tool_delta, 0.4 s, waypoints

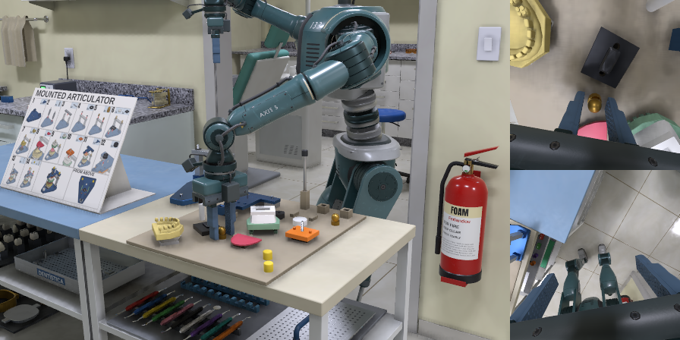R -122 141 1826, 0 100 0, -8 0 100, 110. L -78 449 1152, 0 100 0, 77 0 64, 30. Base. Camera 1332, 0 26 96, 100 2 0

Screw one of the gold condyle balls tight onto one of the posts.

R500500500 L500500500501499500470 B500500500
